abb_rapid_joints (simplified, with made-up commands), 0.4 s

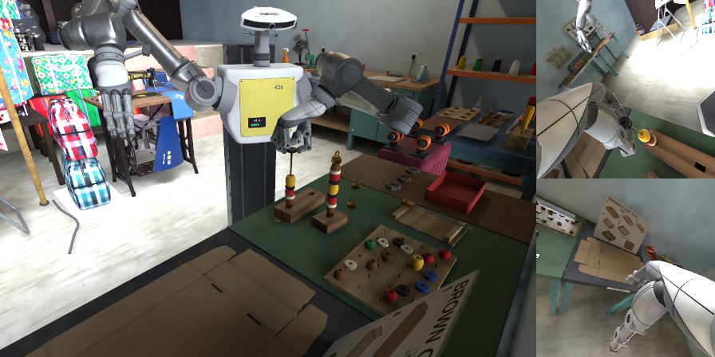R joints 30 147 -46 117 -33 34 162, 423 -473 1079, 0 0 -100, 100 0 0, 104, tips 9 -10 133, 25 112 135, 7 113 135, -11 113 131. L joints 78 31 -43 107 98 -82 -10, 533 -80 1000, -1 0 -100, 19 98 0, 12, tips 17 -31 122, 18 -72 123, 7 -47 75, -11 -44 67. Torso joints 583. Base. Camera 1236 -409 1305, -84 31 -44, 34 94 1
T_ROB_R: MoveAbsJ [29.6,147.1,-46.0,117.1,-32.5,34.0,162.3], v10, fine, tool0;
T_ROB_R: g_MoveTo 103.7;
T_ROB_R: Set_thumb [8.8,-10.0,133.1];
T_ROB_R: Set_index [24.9,112.2,134.9];
T_ROB_R: Set_middle [6.5,112.7,135.3];
T_ROB_R: Set_ring [-11.4,113.1,131.3];
T_ROB_L: MoveAbsJ [78.1,30.8,-42.6,107.1,98.4,-82.2,-10.3], v10, fine, tool0;
T_ROB_L: g_MoveTo 12.0;
T_ROB_L: Set_thumb [16.5,-31.1,121.9];
T_ROB_L: Set_index [17.7,-71.8,123.3];
T_ROB_L: Set_middle [7.0,-46.9,75.0];
T_ROB_L: Set_ring [-10.5,-44.4,67.1];
Set_torso [582.6];
Set_base [0.0,0.0,0.0];

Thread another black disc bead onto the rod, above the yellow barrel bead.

T_ROB_L: MoveAbsJ [76.7,30.6,-43.3,107.3,97.7,-81.7,-10.7], v40, fine, tool0;
T_ROB_L: g_MoveTo 8.1;
T_ROB_L: Set_thumb [15.5,-34.1,122.0];
T_ROB_L: Set_index [17.6,-69.3,122.5];
T_ROB_L: Set_middle [7.0,-46.9,74.9];
T_ROB_L: Set_ring [-10.5,-43.9,67.7];
Set_base [0.0,0.2,0.0];
